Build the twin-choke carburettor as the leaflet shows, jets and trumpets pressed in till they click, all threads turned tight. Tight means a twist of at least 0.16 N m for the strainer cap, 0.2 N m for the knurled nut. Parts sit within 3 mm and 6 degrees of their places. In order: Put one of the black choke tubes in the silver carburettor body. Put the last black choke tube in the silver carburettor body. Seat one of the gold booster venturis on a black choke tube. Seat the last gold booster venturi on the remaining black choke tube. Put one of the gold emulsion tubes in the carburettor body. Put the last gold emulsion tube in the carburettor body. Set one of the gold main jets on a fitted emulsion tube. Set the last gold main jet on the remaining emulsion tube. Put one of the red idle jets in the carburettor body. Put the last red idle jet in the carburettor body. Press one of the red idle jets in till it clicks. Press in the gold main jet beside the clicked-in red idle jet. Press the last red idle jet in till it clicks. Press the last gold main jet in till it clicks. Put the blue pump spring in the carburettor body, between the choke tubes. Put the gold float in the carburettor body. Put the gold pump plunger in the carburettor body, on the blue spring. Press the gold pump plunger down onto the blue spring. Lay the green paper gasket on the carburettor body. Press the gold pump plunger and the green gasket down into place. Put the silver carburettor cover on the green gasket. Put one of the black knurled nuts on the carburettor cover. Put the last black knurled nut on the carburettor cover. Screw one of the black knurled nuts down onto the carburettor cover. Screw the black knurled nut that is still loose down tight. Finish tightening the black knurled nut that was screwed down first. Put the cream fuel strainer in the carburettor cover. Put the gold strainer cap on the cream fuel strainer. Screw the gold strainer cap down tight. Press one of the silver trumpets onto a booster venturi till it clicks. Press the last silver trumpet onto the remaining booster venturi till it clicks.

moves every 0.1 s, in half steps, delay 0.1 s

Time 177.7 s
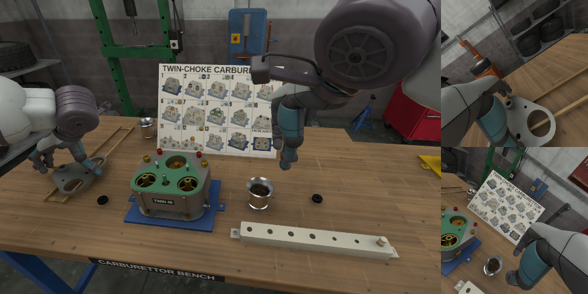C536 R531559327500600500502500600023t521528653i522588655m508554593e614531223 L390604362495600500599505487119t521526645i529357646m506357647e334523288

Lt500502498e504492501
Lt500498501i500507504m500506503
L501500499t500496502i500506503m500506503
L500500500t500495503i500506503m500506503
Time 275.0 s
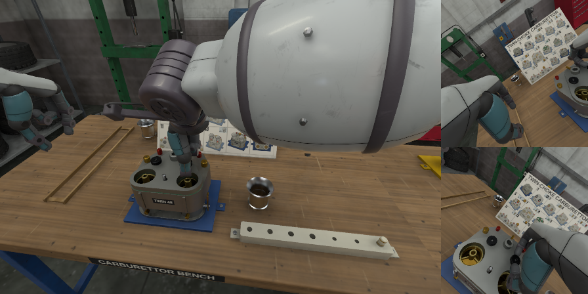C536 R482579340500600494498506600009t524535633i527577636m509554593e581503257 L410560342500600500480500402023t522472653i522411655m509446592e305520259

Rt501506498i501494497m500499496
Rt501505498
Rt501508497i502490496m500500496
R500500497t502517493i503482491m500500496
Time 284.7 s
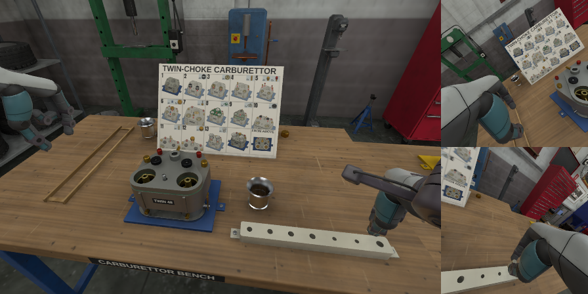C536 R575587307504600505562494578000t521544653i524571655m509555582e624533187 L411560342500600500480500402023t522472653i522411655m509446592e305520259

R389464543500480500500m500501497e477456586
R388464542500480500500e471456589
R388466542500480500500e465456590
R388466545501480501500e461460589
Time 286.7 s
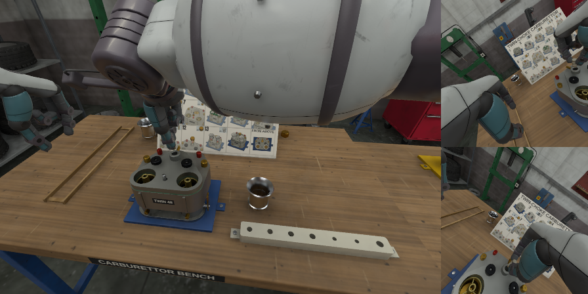C536 R473565348500600507503493600000t521544653i524571655m509556578e575504263 L410560343500600500480500402023t522472653i522411655m509446592e305520259

R500500500500500500500
R500502500
R500508500496500502500
R503512500493500502500
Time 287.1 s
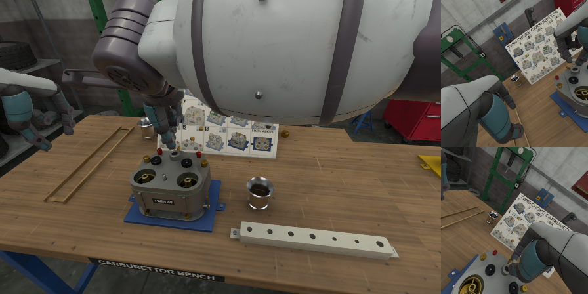C536 R473565348500600506503494600000t521544653i524571655m509556578e575504263 L410560342500600500480500402023t522472653i522411655m509446592e305520259

R501514501494500500500
R500514500
R500512500
R500508500
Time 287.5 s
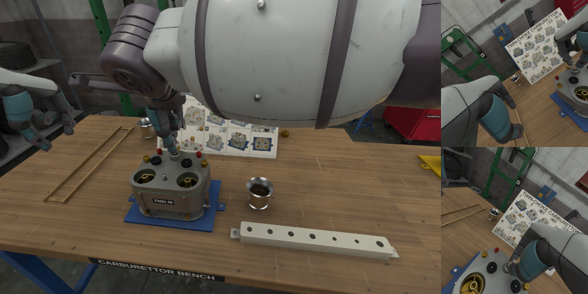C536 R473568348499600503503497600000t521544653i524571655m509556578e575506264 L410560342500600500480500402023t522472653i522411655m509446592e305520259

R500506500
hold
hold
hold
R501506499t501505498i501494498
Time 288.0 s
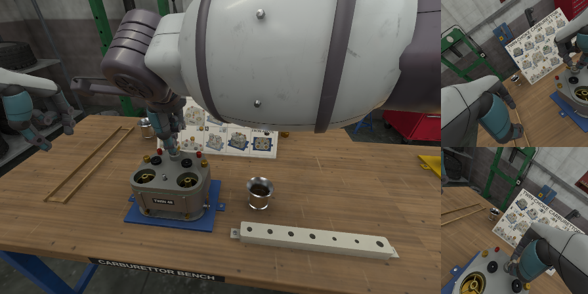C536 R473569348499600503503497600000t521544653i524571655m509556578e575507264 L410560342500600500480500402023t522472653i522411655m509446592e305520259

R500512497t501500500i500499500
R500512500t500499500i500501500
hold
R500500500t500498500i500502500
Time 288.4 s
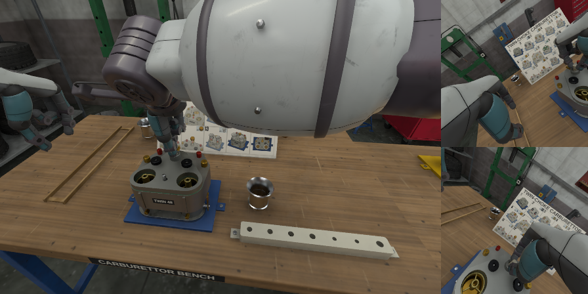C536 R473570347499600503503497600000t522544653i524571655m509556578e575508264 L410560342500600500480500402023t522472653i522411655m509446592e305520259

Rt500498500i500502500
Rt500495500i499505500m500500501
Rt500495500i499506500m500499507
Rm500499505
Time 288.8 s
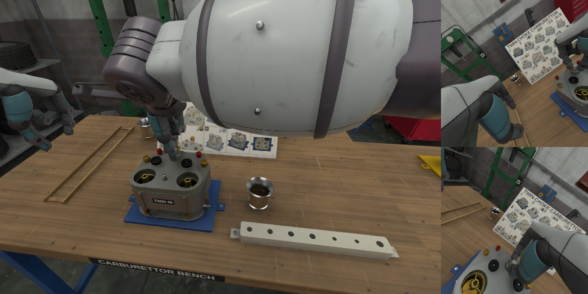C536 R473570347499600503503497600003t521541653i524574655m509556578e575508264 L410560342500600500480500402023t522472653i522411655m509446592e305520259

Rm500499509
Rt500499500m500500505
Rm500501505
R500490500m500500503
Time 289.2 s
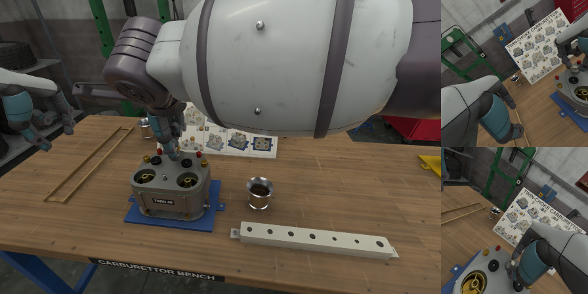C536 R473570347499600503503497600008t521538653i523579655m509554587e575508264 L410560342500600500480500402023t522472653i522411655m509446592e305520259

R500470500m500500503e497480495
R511462497t500495501i499504500m500500503
R528468487t500492501i499507500
R557484478t500491500i499508500m500500502
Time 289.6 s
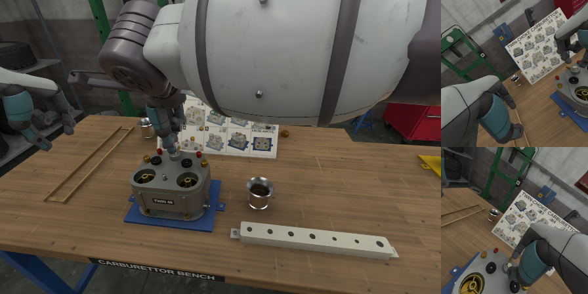C536 R474566347499600503503497600010t521537653i523580655m509554591e575505263 L410560343500600500480500402023t522472653i522411655m509446592e305520258

R590496471e572510441
R614508465500502500500e586516424
R623514465t500499500e587524417
R622520472e583532416
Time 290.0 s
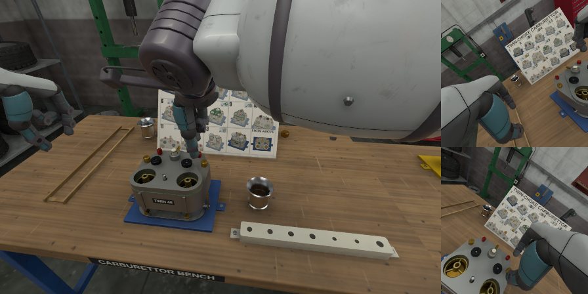C536 R491564341499600504503496600022t521528653i522588655m509554593e589507251 L410560343501600500480500402023t522472653i522411655m509446592e305520258

R621526479e575534416
R623528489e566538420
R623530500e558542426
R623532513e546540436
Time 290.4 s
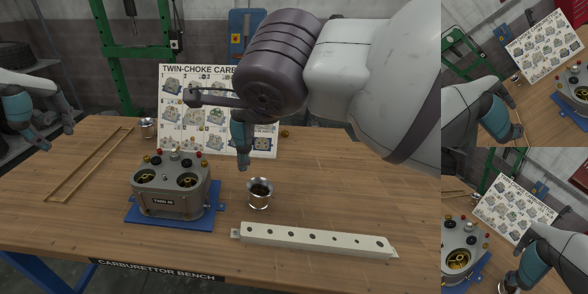C536 R516569336499600504503496600023t521528653i522588655m509554593e605514233 L410560342501600500480500402023t522472653i522411655m509446592e305520258

R619534526e535530446
R611536540501502499500
R603534559
R589536577
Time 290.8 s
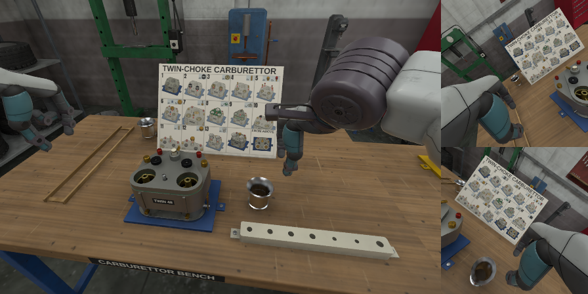C536 R542576341499600504504496600023t521528653i522588655m509554593e613521222 L411560342500600500480500402023t522472653i522411655m509446592e305521259

R576536592e484514539
R561536606e473506554
R546532614e460506575
R532530620e452516583
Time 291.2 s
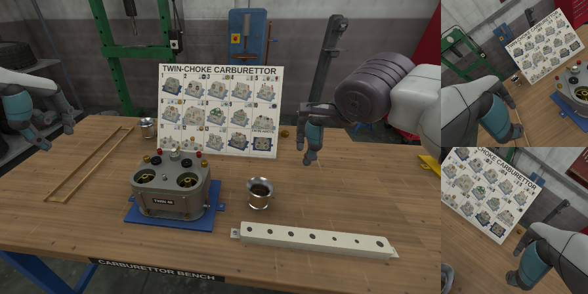C536 R559583360499600504504496600023t521528653i522588655m509554593e610525229 L411560342500600500480500402023t522472653i522411655m509446592e305520259

R520524625e442514593
R509526626503502500500e432520595
R502524627e421522598
R497524626504502498500e411530600
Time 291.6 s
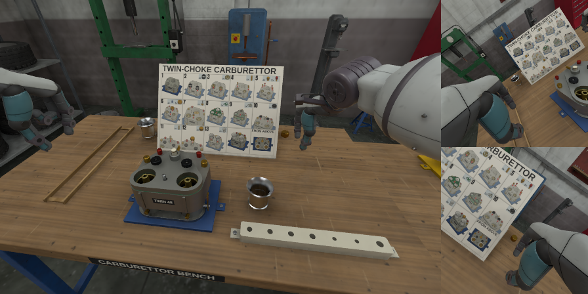C536 R565589385499600503504497600023t521528653i522588655m509554593e598528248 L410560342500600500480500402023t522472653i522411655m509446592e305520259

R496522622e399530601
R493522604
R493520577
R495516544
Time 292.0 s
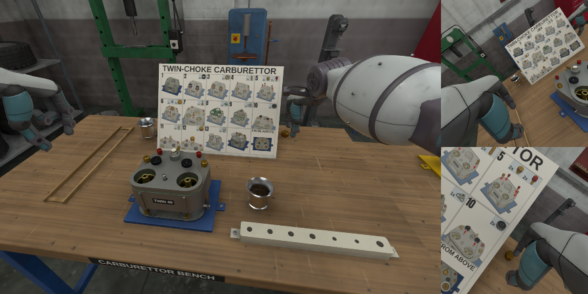C536 R565594410499600504505496600023t521528653i522588655m509554593e578535268 L410560343500600500481500402023t522472653i522411655m509446592e305520259

R497506519
hold
hold
hold
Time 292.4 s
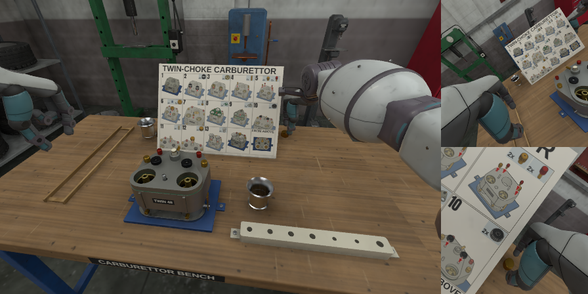C536 R565597415500600505505495600023t521528653i522588655m509554593e572538273 L410560342500600500480500402023t522472653i522411655m509446592e305520259

hold
hold
R499500501
hold
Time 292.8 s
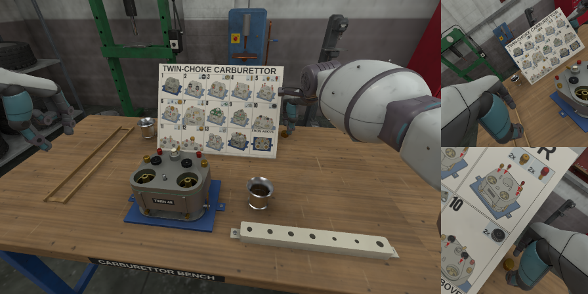C536 R565597415500600505505495600023t521528653i522588655m509554593e572538273 L410560342500600500480500402023t522472653i522411655m509446592e305520259

R497500500
hold
hold
R502510510
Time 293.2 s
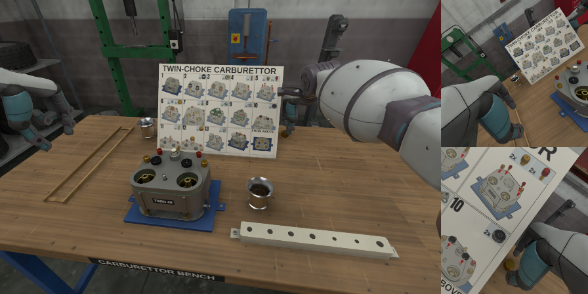C536 R565597415500600505505495600023t521528653i522588655m509554593e572538273 L410560342500600500480500402023t522472653i522411655m509446592e305520259

R502522515499500499500
R501534514
R499536507t500502500i500498500
R501524501t500505500i500495500
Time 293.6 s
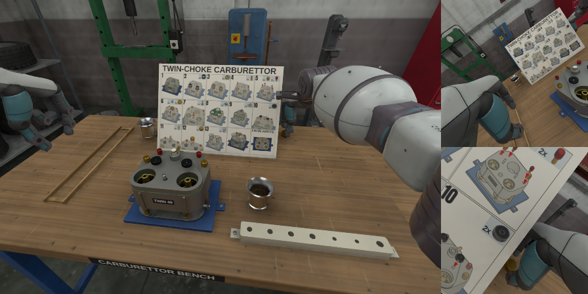C536 R565602418500600504505496600022t521528653i522588655m509554593e568541276 L410560343500600500480500402023t522472653i522411655m509446592e305520258

R501508499i500495500
R500502497t500505500i500494500
Rt500504500i501494500
Rt500504500i501494500
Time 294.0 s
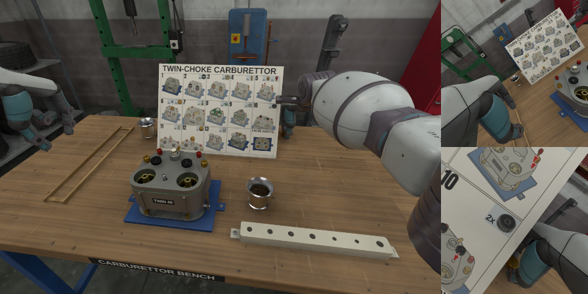C536 R565604418501600504505496600014t521533653i523582655m509554593e568543276 L410560342500600500480500402023t522472653i522411655m509446592e305520259

R501502501t500500501i500500499
R500502500t500502499i500496499m500500499
Rt501506498i501493498m500500496
Rt501509497i501490498
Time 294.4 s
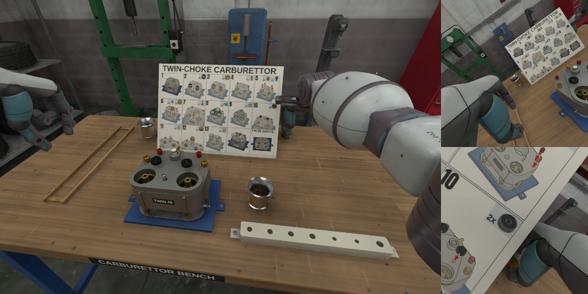C536 R565604418501600504505496600013t521534653i523580655m509554592e568543276 L410560342500600500480500402023t522472653i522411655m509446592e305520259

Rm500500496
Rt501509498m500500496
Ri501492498m500500496
Rm500500496
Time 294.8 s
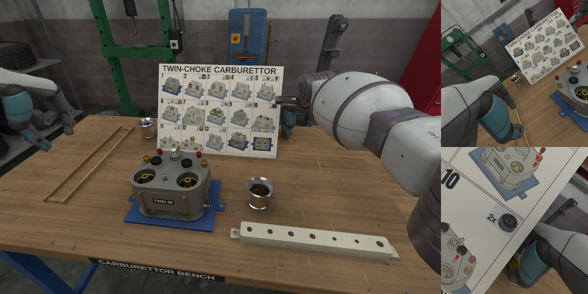C536 R565604418501600504505496600011t521534653i523578655m509555587e568543276 L410560342500600500480500402023t522472653i522411655m509446592e305520259

R503502500m500500496
hold
Rm500500496
hold
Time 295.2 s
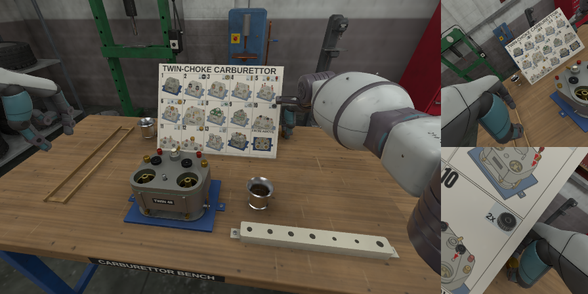C536 R565604418501600504505496600012t521534653i523578655m509555583e568543276 L410560342500600500480500402023t522472653i522411655m509446592e305520259

hold
R500484500m500501498
R500466494
R498460472e541464472
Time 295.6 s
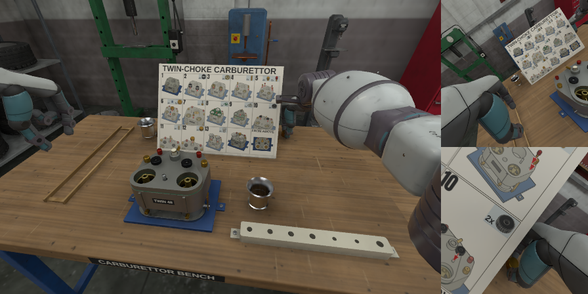C536 R565602418501600504505496600012t521534653i523578655m509555579e568542275 L410560343500600500480500402023t522472653i522411655m509446592e305520258

R501466442e575460446
R503470409e600456421
R503474385e609460405
R500472374e605464395
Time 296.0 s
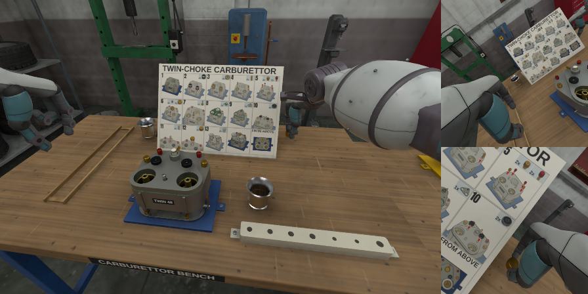C536 R565595404501600505506495600012t521534653i523578655m509556579e582534265 L410560343501600500480500402023t522472653i522411655m509446592e305520258

R497474374e589472400
R490472376497498503500e578476403
R482470376e565478406
R472466378e556482410
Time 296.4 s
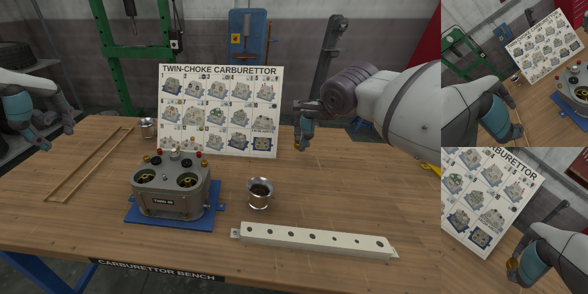C536 R564590377501600506505494600012t521534653i523578655m509556579e601528243 L410560342501600500480500402023t522472653i522411655m509446592e305520258

R462466383e545482420
R448464390
R435460399
R417462413496498502500e511480470
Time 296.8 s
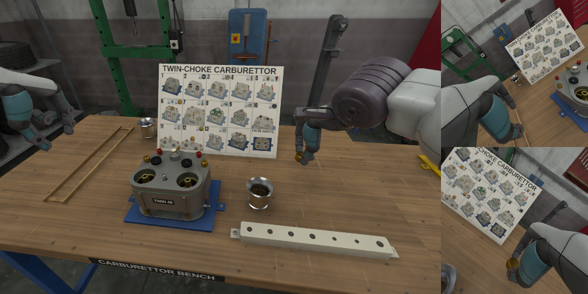C536 R555582354500600506505494600012t521534653i523578655m509556579e611524226 L411560342500600500480500402023t522472653i522411655m509446592e305520258

R404460428
R392458447
R383460463e473464540
R378462480e458456559
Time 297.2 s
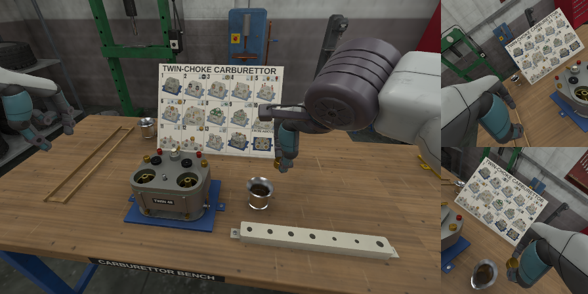C536 R534574340500600505504495600012t521534653i523578655m509556579e612520223 L410560342500600500480500402023t522472653i522411655m509446592e305521259

R378464490e450458568
R375470501e439460577
R376470513500498500500e430462582
R378472523e425464581
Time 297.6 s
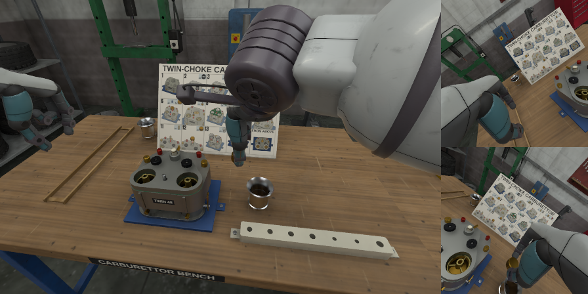C536 R508567338500600504504496600012t521534653i523578655m509556579e602512237 L410560342500600500480500402023t522472653i522411655m509446592e305520259

R378478528e415468583
R383484532500498500500e414474579
R390492533e416480570
R419504527e435490552
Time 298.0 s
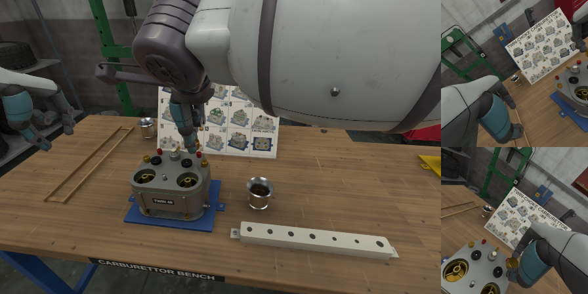C536 R483563345500600504503496600012t521534653i523578655m509556579e584505255 L410560342500600500480500402023t522472653i522411655m509446592e305520259

R449510519t502510498e459500533
R478508510e484504515
Re497502503
hold
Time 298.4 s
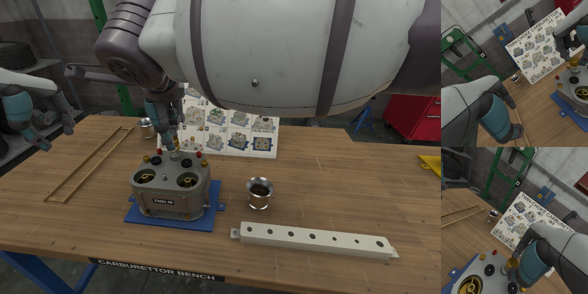C536 R473564348500600504503496600012t522535653i523579655m509556579e574504263 L410560343500600500480500402023t522472653i522411655m509446592e305520259

hold
R499504499
R499510499
R500514497
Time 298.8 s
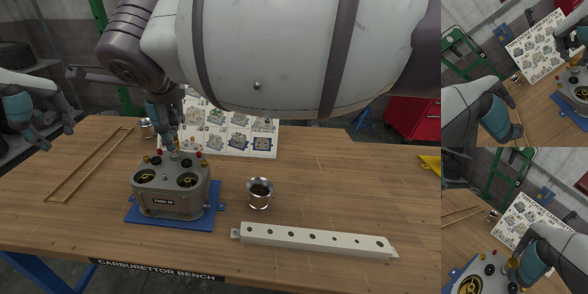C536 R473565348500600504503496600012t522535653i523579655m509556579e574504263 L410560342500600500480500402023t522472653i522411655m509446592e305520259

R501514499
R500512500
R500508500
R500504500
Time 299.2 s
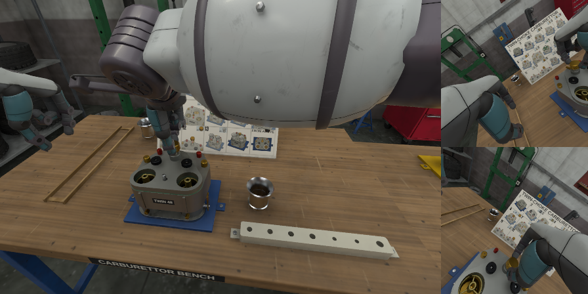C536 R473568348500600504503496600012t522535653i523579655m509556579e574505263 L410560342500600500480500402023t522472653i522411655m509446592e305520259

hold
hold
R500504500t501507499i501494499
R500510500t500502500i500498500
Rt500499500i500500499
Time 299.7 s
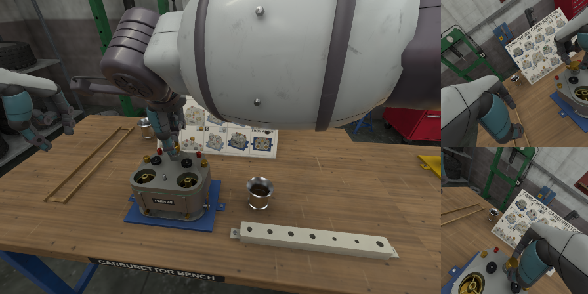C536 R473568348500600504503496600012t522535653i523579655m509556579e575506264 L410560342500600500480500402023t522472653i522411655m509446592e305520259

Ri500500499
R500502500t500499500i500501500
Rt500499500i500501500
Rt500497500i499503500
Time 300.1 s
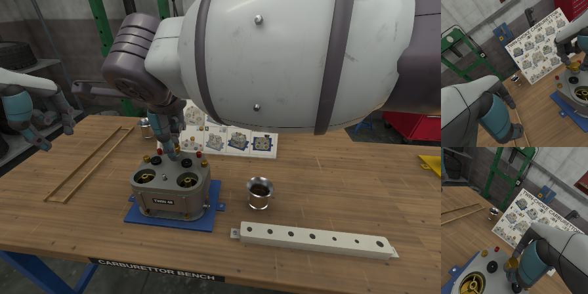C536 R473569348500600504503496600015t522533653i523581655m509556579e575506264 L410560342500600500480500402023t522472653i522411655m509446592e305520259

Rt500493500i499507500m500499504
Rt500495500m500500507
Rt500498500m500500507
R500496500m499500508
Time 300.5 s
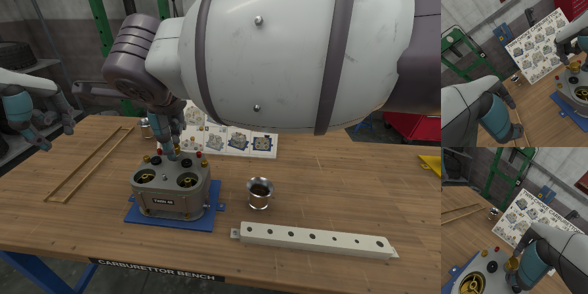C536 R473570348500600504503496600023t522527653i522587655m509555584e575507264 L410560342500600500480500402023t522472653i522411655m509446592e305520259

R500480500m499500506
R499462501500498500500m500499505e500478492
R497458506499492499500m500500503
R494466510499488499500
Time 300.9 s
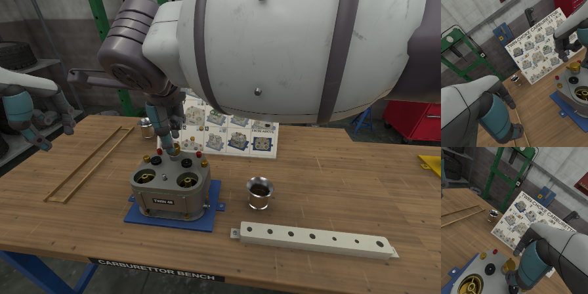C536 R473564348500600504501496600023t522528653i522588655m509554591e574505263 L410560343500600500480500402023t522472653i522411655m509446592e305520259

R488486522497484500500m500500502
R486500531497482500500m500500501
R487518526496484499500
R492524515497486500500
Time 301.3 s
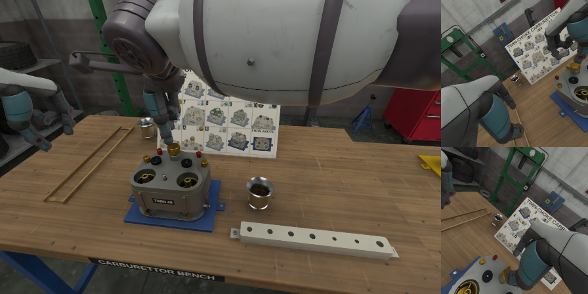C536 R471562353500600502489498599022t522528653i522588655m509554593e573505264 L410560342500600500480500402023t522472653i522411655m509446592e305520258

R496518504
hold
R501500499
hold
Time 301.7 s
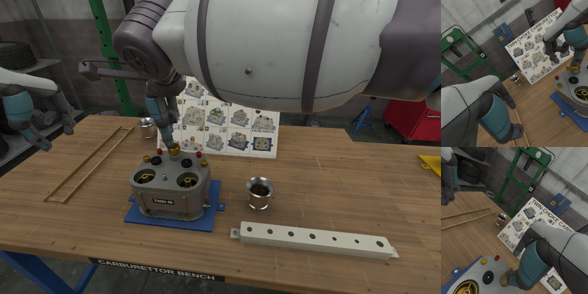C536 R470565354500600501485499599022t522528653i522588655m509554593e572507266 L411560342500600500480500402023t522472653i522411655m509446592e305520259

hold
Rt518507501i500514500m500499505
Rt550531491i499540495m498512537
Rt563556472i510573478m496564562
Rt546574452i514572468m497619539
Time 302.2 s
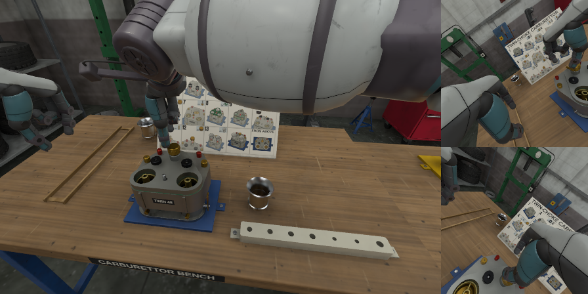C536 R470565354500600501485499599022t542535654i522603655m508554603e573508266 L410560342500600500480500402023t522472653i522411655m509446592e305520259

Rt504575444i511544475m500618500
Rt484550462i508516487
Rt488521484i504505495
Rt495500501i499490509m500501499
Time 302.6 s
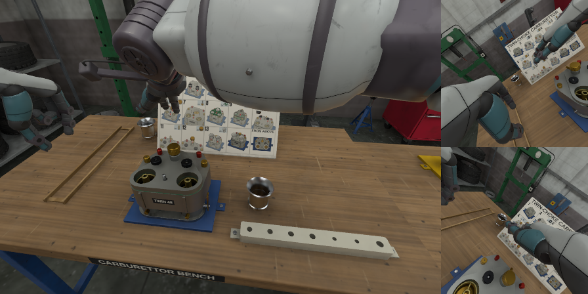C536 R470565354500600501485499599034t581621596i534672626m506679637e573507266 L410560342500600500480500402023t522472653i522411655m509446592e305520259

Rt498482512i489454529m499448523
Rt487466516i488414533m500391505
Rt472451510i493404518m502382460
Rt461449496i500428501m503425443
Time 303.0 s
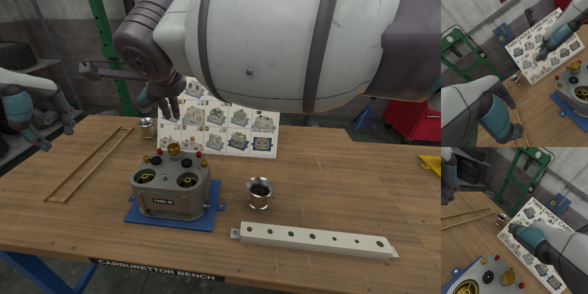C536 R470565354500600501485499599000t571610606i526631652m505630655e573507266 L410560342500600500480500402023t522472653i522411655m509446592e305520259

Rt470462492i502465495
Ri501489497m501496488
Rt492494496m500499493
R499502501t498498497i500497499m500500494
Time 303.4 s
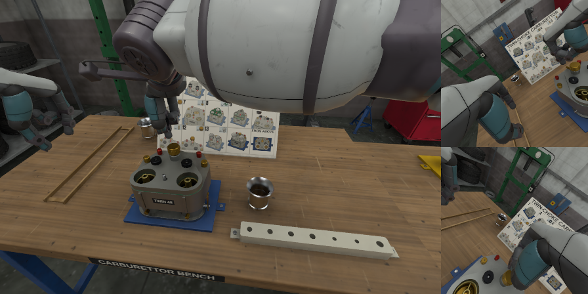C536 R470565354500600501485499599000t534557604i526563654m508555599e573507266 L410560342500600500480500402023t522472653i522411655m509446592e305520259

R499512501497500500500t498498498e499500501
R500522500i500498500e497502503
R500528500t497499498
R500526497
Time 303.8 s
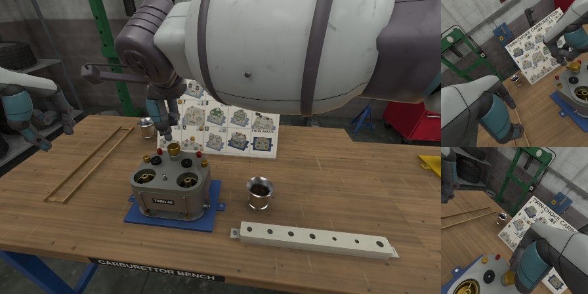C536 R470567354500600500485500599000t531555601i526560654m508555593e572508266 L410560342500600500480500402023t522472653i522411655m509446592e305520258

R505516488t499500499
R513506479i500499500
R520500483
R527500494
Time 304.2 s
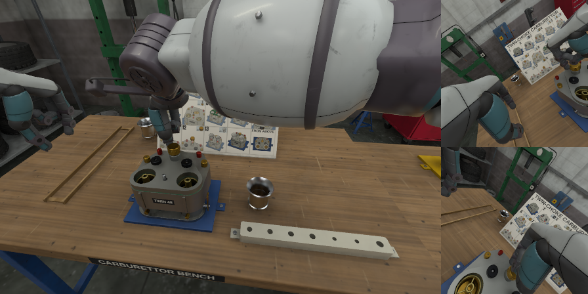C536 R471571352500600500485500599000t530555600i526561654m508555593e574509265 L410560343500600500480500402023t522472653i522411655m509446592e305520258

R530502497
R531502490i501493498
R524502479i501492498e524496479
R514500469i501492497
